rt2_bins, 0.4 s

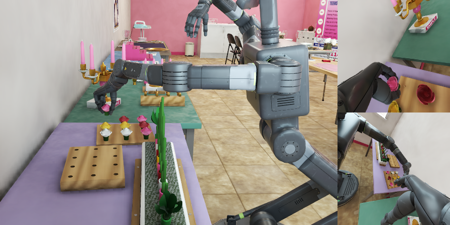R 291 -330 396, 0 0 -100, 50 86 0, 96, tips 15 -12 123, 21 106 124, 4 106 125, -13 107 122, -28 104 102. L 679 -96 87, 5 -1 -100, -85 53 -4, 21, tips 15 -26 124, 24 -64 126, 6 -60 125, -10 -41 58, -22 -41 53. Base. Camera 385 1259 501, 2 -96 -29, -100 -3 3

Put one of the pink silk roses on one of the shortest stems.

0 128 128 128 128 128 128 0 128 128 128 128 128 128 128 128 128 128 128 128 128 128 128 88 171 174 146 120 166 238 128 128 128 128 128 128 128 128 128 128 128 128 128 128 128 128 128 128
